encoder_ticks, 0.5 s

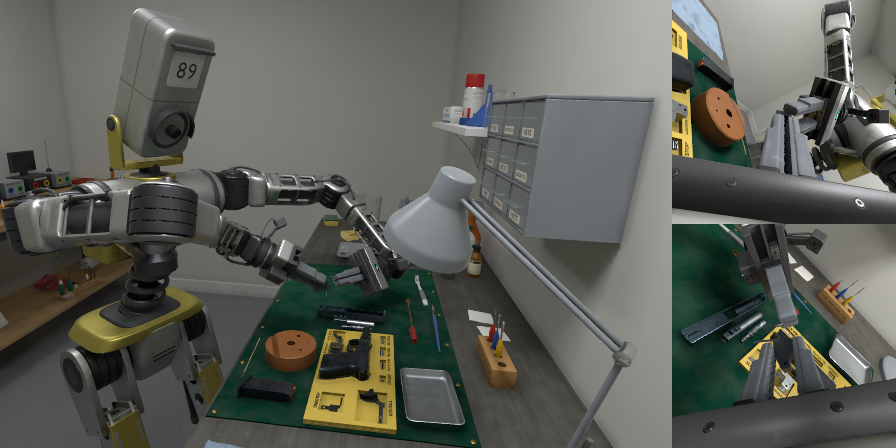R joints 103 -5 -110 118 -155 68 59, 356 184 1029, 64 59 -49, 72 -24 65, 19. L joints 86 62 -121 79 8 90 -74, 387 230 1024, -25 -97 5, -61 20 77, 3. Torso joints 439. Base. Camera 842 -518 1401, -51 82 -27, 84 54 4
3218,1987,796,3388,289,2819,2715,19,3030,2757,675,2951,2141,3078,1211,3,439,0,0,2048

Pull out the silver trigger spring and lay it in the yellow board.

3151,2103,790,3403,253,2823,2806,0,3157,2666,642,2944,1956,2923,1314,0,438,0,0,2048
